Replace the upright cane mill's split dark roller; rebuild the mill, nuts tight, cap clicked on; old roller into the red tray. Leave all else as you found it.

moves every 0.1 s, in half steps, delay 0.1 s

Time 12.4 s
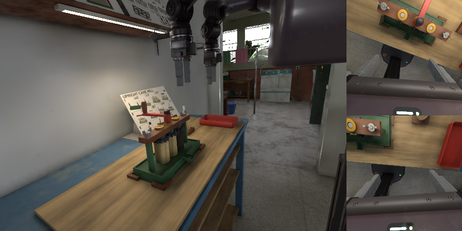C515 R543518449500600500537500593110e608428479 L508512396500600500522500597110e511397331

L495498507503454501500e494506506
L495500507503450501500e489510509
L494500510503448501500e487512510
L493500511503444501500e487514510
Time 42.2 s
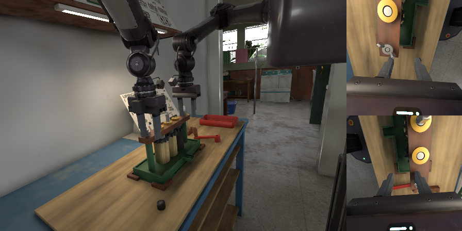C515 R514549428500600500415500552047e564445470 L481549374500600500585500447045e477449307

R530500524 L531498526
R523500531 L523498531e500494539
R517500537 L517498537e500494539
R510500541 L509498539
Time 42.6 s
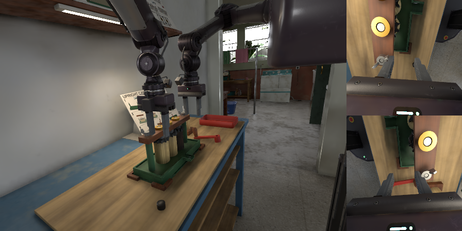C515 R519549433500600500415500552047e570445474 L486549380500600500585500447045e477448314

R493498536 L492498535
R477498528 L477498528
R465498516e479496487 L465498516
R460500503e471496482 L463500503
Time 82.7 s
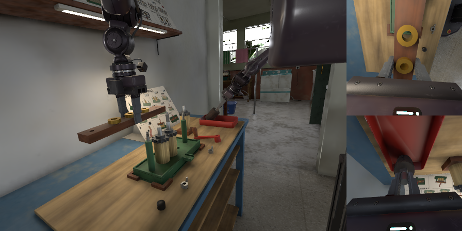C515 R569565516446577533448500414016e657460467 L467534371500600500585500447043e480436304

R528532481e486492513
R528536481e483498515
R527536482e480500517
R528540484e479500519
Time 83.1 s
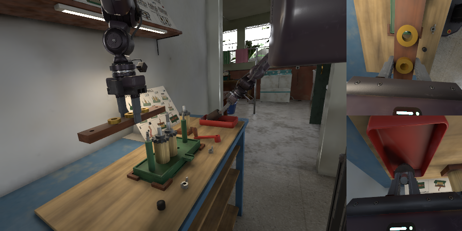C515 R574570512445576534448500414015e655458469 L466534371500600500585500447043e480436304

R522542487e471504522 Le501498502
R520544486
R518540487
R515532489
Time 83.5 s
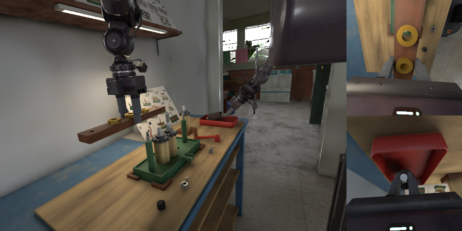C515 R578578510446577533449500414016e651458472 L466535371500600500585500447043e480436304

R511528491
R509522492
R508518493497500495525
R504512495
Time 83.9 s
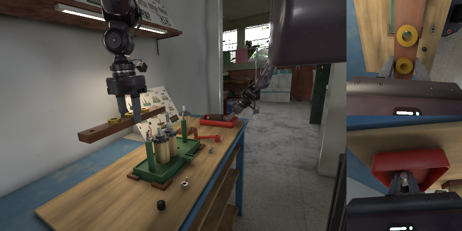C515 R580584509446577533449500414016e647461475 L466534371500600500585500447043e480436304

hold
hold
hold
hold
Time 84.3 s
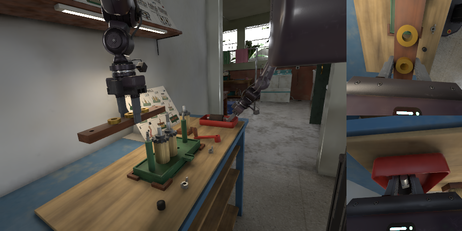C515 R581586509447579532449500414039e646462475 L466534371500600500585500447043e480436304

hold
hold
R502496496
hold
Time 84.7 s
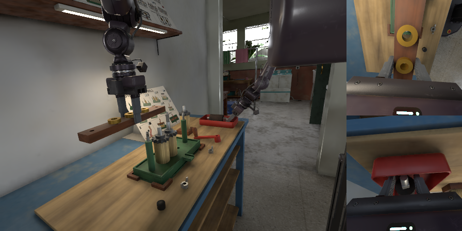C515 R581586509448579531449500414041e646461475 L466534371500600500585500447043e480436304

hold
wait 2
R500498496
hold
R500498496
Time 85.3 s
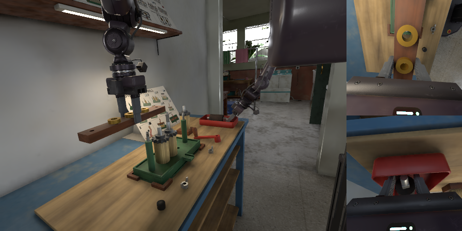C515 R581586508448579531449500414041e646461475 L466534371500600500585500447043e480436304

hold
hold
hold
R504484495
R509470492
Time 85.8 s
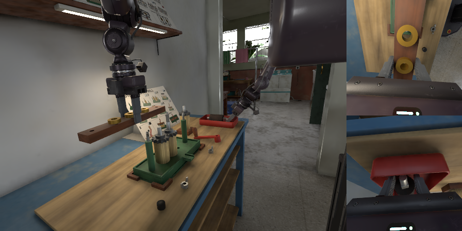C515 R581586508448579531449500414041e647461475 L466534371500600500585500447043e480436304

R513450490
R511438487
R503448489500502500500
R495466491497506499500e512484488
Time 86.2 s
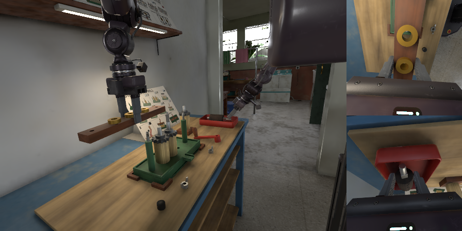C515 R583576507448579532448500414041e655456469 L466534371500600500585500447043e480436304

R484472496493516500500
R475472496488526500500
R464468493487532501500
R458468492486534499500
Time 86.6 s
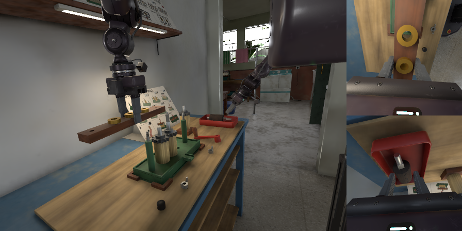C515 R578569506453581534436495423041e657453467 L466534371500600500585500447043e480436304

R454468492486534496500
R454468492485534497500
R454468492485534497500
R454468492485534497500
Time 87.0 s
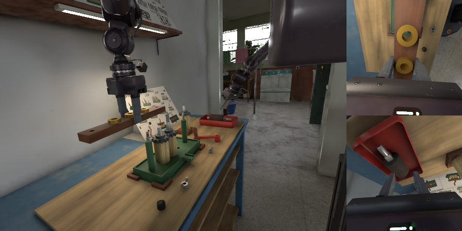C515 R568562504463586535418488444041e653456471 L466534371500600500585500447043e480436304

R453468491486534499500
R453468491486534499500
R455468491486536496500
R455468491486536496500
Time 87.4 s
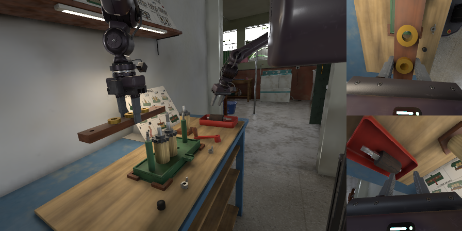C515 R558556503472590534408484465041e646459475 L466534371500600500585500447043e480436304

R454470490485534497500
R453474488485534497500
R453476483485536497500e416502526
R452478482485536497500e415498522
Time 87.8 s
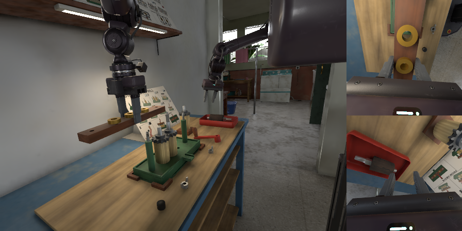C515 R548550502482594530402484493041e632462482 L466534371500600500585500447043e480436304

R451480484487534498500e420496517
R452486482487534498500e421500512
R450488478486534499500e422502506
R451490475485534497500e419490504
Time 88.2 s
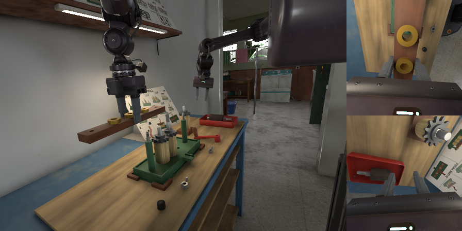C515 R537546498491597523403486521041e615461485 L466534371500600500585500447043e480436304

R453494474485534497500e418480499
R448494475486534499500e422478493 Le500500507
R449498472486534499500e421476488 Le500496507
R451500471486534499500e424478484
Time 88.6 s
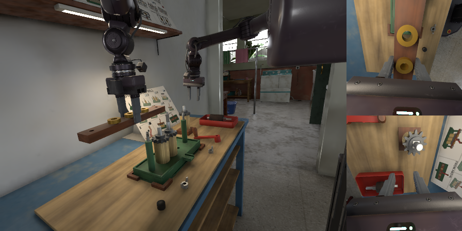C515 R525545493497599512412491547041e599457485 L466534371500600500585500447043e480436304

R452500473487532498500e430486483
R457500474487530498500e439490483
R470500480491522501500e453492483
R482498490496512500500e471494489
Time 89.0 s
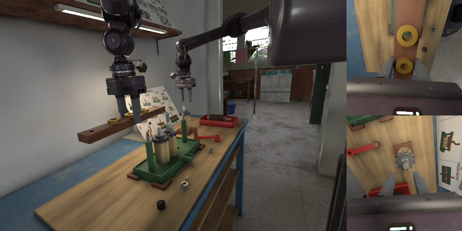C515 R513545487500600501428499570041e583453481 L466535371500600500585500447043e480436304

R494498494
hold
R503500498500500500500
hold
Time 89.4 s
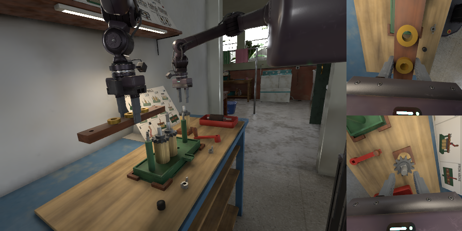C515 R511545486500600500431500572041e582453481 L466534371500600500585500447043e480436304

R503500498
R503508498
R503518498
R503526498
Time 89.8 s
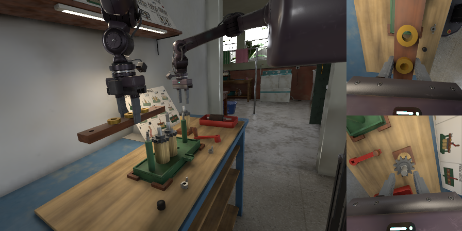C515 R511548486500600500431500572041e581454481 L466534371500600500585500447043e480436304

R504530500
R504530500
R502528499
R502524496
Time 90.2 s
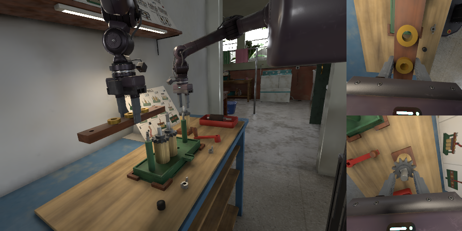C515 R512554486501600500431500572041e581456481 L466534371500600500585500447043e480436304

R502518496
R503510498
hold
hold
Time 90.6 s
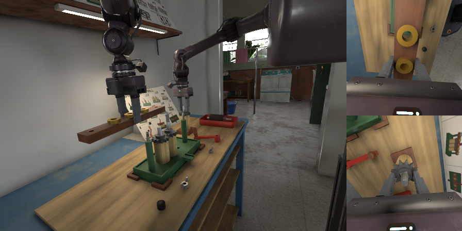C515 R512558486500600500431500572041e580458480 L466534371500600500585500447043e480436304

R502498499500500500460
hold
hold
hold
hold
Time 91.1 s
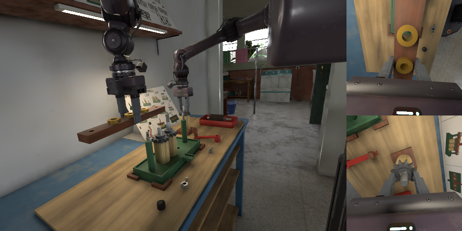C515 R511558486501600500431500572041e580459480 L466534371500600500585500447043e480436304

hold
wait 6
R503496498
hold
hold
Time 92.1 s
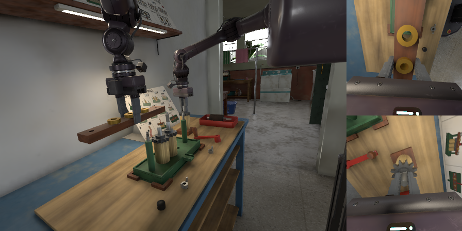C515 R511558486500600500431500572016e580459480 L466534371500600500585500447043e480436304

R503486498
R503476498
R502466499
R502460496
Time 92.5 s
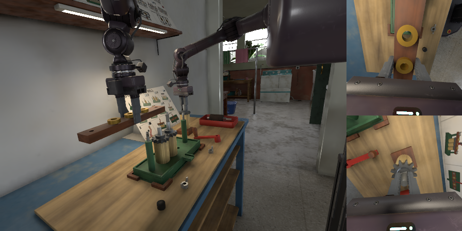C515 R512554487501600500431501572016e581457481 L466534371500600500585500447043e480436304

R502448496e500474500
R497442490e493464495
R484456468499496503500e477470488
R469474439498492501500e462484483
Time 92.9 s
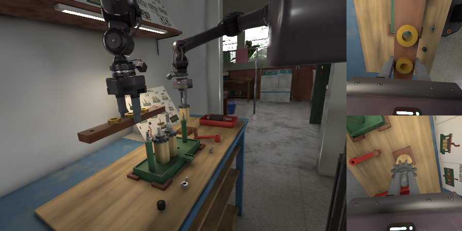C515 R511545485500600500430500572016e581452481 L466534371500600500585500447043e480436304

R456484421498488501500e449494476
R448488408498486504500e444500472
R446490404498486504500e439504466
R449490405497486502500e436504461
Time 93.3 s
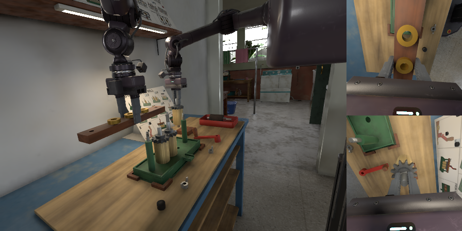C515 R500544468499600498424500565016e573450477 L466535371500600500585500447043e480436304

R451492404497486502500e435506457
R453496404498486504500e438504453
R463498408498486504500
R478498415499488503500
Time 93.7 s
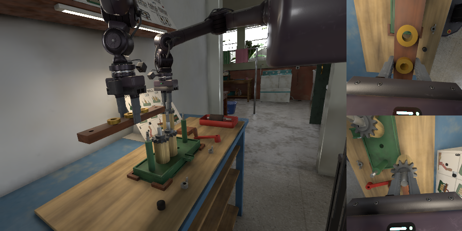C515 R489544447498600496417501556016e560451468 L466535371500600500585500447043e480436304

R504498432498492501500
R529496451498496501500
R546496464
R554496469
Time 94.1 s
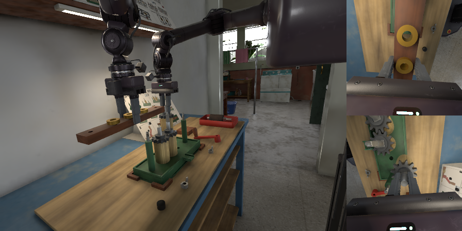C515 R490544432497600495415500552016e557452465 L466535371500600500585500447043e480436304

R551498472
R544500472
R527508479
R511516487
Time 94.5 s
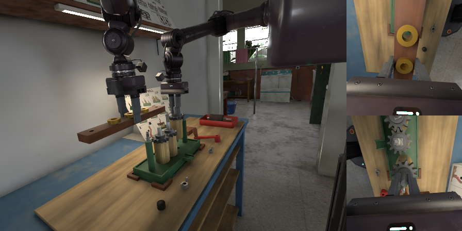C515 R500546426497600495415500552016e561454469 L466534371500600500585500447043e480436304

R502516492e487506489 Le500498507
R500514493e487504489 Le500498507
R501504497
hold
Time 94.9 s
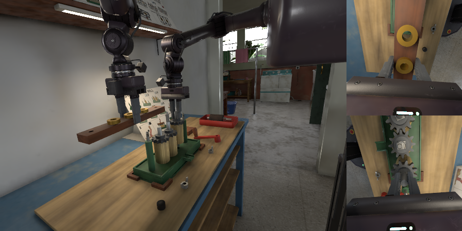C515 R500550425497600495415500552016e559455468 L466535371500600500585500447043e480435304

hold
hold
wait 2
R502498499
R502500499
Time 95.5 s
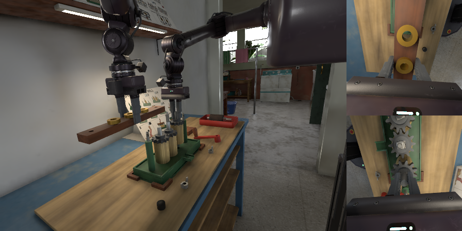C515 R500550425497600495415500552016e559455468 L466535371500600500585500447043e480435304

R503502498500498500500
R504502500
R504502500500500500500
R503502501
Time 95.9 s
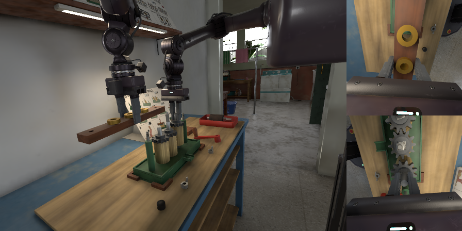C515 R500552425497600495414500551016e559456467 L466535371500600500585500447043e480435304

hold
hold
hold
R503500498
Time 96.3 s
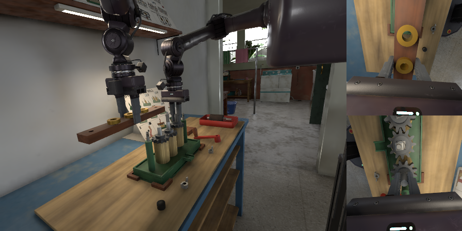C515 R499553425498600495414501551016e558456467 L466535371500600500585500447043e480435304

R503506498
R503508498
R501506497502500499500
R500502496503500498500
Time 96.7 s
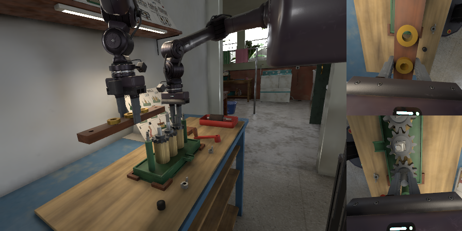C515 R499555425498600495414501551016e558458467 L466535371500600500585500447043e480435304

R500498493505500497500
R499496491505500497500
R500496493505500497500
hold
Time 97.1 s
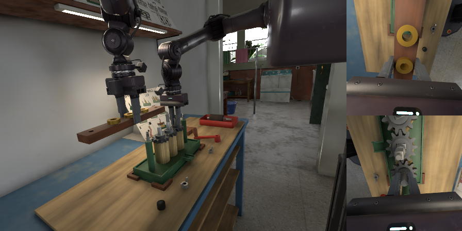C515 R499556423501600500414501552016e555458463 L466535371500600500585500447043e480435304

hold
hold
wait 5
R504498500500500500525
hold
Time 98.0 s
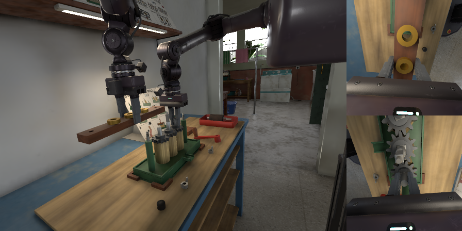C515 R498556423501600500414501552016e553458462 L466535371500600500585500447043e480435304

hold
hold
hold
R504498502
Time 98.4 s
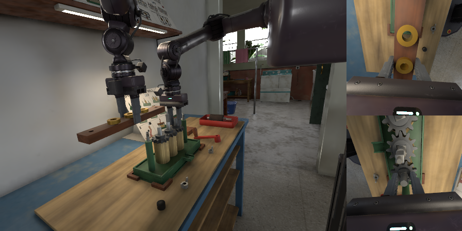C515 R498556423501600500414501552041e553458462 L466535371500600500585500447043e480435304

hold
hold
R504492500
R504480500
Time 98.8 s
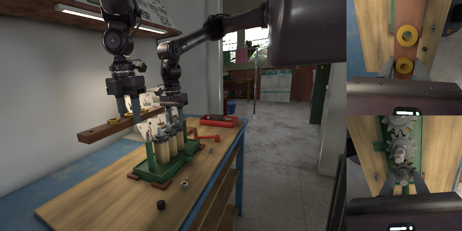C515 R498556423501600500414501552041e553458462 L466535371500600500585500447043e480435304

R503460501e501470502
R504440502e500444496
R511438515e509432499
R524456532e525450515
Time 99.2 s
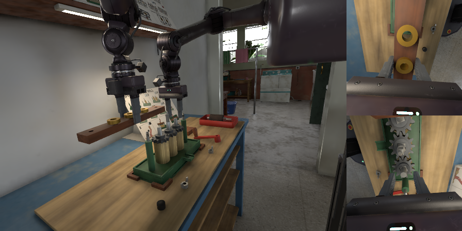C515 R499545424501600500414501552041e555447463 L466535371500600500585500447043e480435304

R535472556e543474533
R545480578e559482545
R550484589 L508496509
R551486591 L515494517
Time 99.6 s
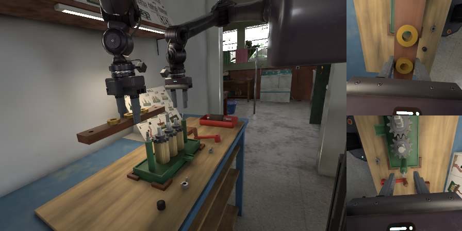C515 R506540437501600500414501552041e564443469 L466535371500600500585500447043e480435304

R552486588501502502500 L524494532
R553486587 L538496552
R550486585e563492524 L549496571
R545488578 L553494583
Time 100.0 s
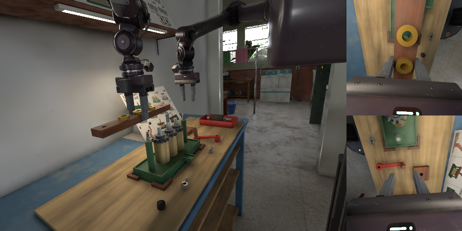C515 R517538457500600500415500552041e581441479 L472535380500600500585500447043e480436311

R536488562 L555496586
R524492541 L557496585
R514494520 L554496580
L548494569e521502576
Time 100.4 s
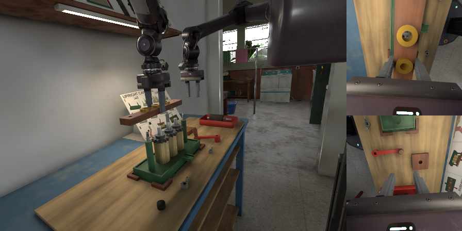C515 R524536470500600500415500552041e592441482 L484534400500600499585500447043e481437329

L538498552
L523504531
R500498496 L513510514
L504512502
